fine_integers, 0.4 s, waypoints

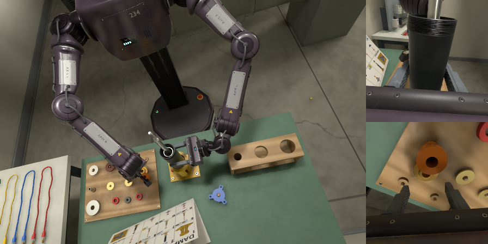R 502 -235 769, -27 -21 -94, 61 -79 0, 65. L 548 -25 929, -10 -99 -10, -100 10 0, 60. Base. Camera 816 133 1745, -44 -8 -89, 25 95 -21
50176,-23491,76879,28307,9661,-4930,6486,54816,-2502,92948,12081,-13330,10926,5981,0,0,0

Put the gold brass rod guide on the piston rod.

50600,-23276,72806,28210,9269,-5488,6486,54769,-2462,92960,12082,-13314,10897,4980,3,15,0
